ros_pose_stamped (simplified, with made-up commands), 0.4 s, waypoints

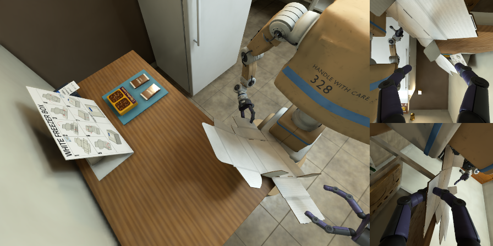R 130 -200 669, 60 80 -5, -39 35 85, 0, tips 0 -6 146, 0 9 146. L 369 172 948, 0 -92 -40, 100 3 -6, 92, tips 0 58 146, 0 -50 147. Base. Camera 667 -76 1574, -25 -38 -89, -73 67 -8
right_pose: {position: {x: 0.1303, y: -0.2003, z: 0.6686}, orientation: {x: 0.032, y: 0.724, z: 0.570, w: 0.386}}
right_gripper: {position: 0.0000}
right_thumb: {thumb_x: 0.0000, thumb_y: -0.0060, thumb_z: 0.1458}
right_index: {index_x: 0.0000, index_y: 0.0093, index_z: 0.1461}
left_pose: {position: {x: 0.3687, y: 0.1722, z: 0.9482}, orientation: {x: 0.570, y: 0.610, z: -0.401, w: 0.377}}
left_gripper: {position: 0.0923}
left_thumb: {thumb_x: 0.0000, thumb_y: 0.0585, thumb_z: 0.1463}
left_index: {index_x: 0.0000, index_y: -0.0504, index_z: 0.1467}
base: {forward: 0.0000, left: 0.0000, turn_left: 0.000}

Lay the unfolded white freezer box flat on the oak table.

right_pose: {position: {x: 0.1305, y: -0.2003, z: 0.6685}, orientation: {x: 0.033, y: 0.725, z: 0.570, w: 0.386}}
right_thumb: {thumb_x: 0.0000, thumb_y: 0.0044, thumb_z: 0.1410}
right_index: {index_x: 0.0000, index_y: -0.0055, index_z: 0.1390}
left_pose: {position: {x: 0.3681, y: 0.2642, z: 0.9330}, orientation: {x: 0.462, y: 0.713, z: -0.459, w: 0.261}}
left_gripper: {position: 0.0641}
left_thumb: {thumb_x: 0.0000, thumb_y: 0.0460, thumb_z: 0.1463}
left_index: {index_x: 0.0000, index_y: -0.0328, index_z: 0.1467}
